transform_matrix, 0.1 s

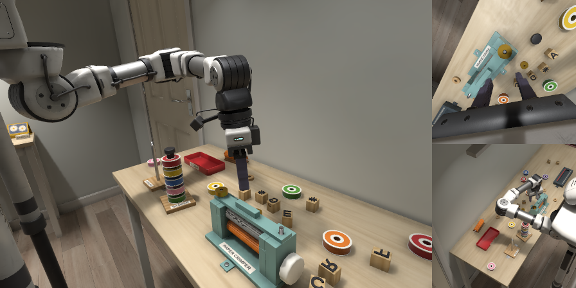R 553 -299 150, 3 -7 -100, 60 80 -4, 49. Base. Camera 252 -650 389, 53 79 -32, 81 -58 -8
matrix: -0.796 0.605 0.031 0.553 0.602 0.796 -0.070 -0.299 -0.067 -0.037 -0.997 0.150; gripper: 0.049
base: 0.000 0.000 0.000

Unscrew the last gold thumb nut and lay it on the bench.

matrix: -0.520 0.854 0.007 0.530 0.854 0.520 -0.026 -0.272 -0.026 -0.007 -1.000 0.159
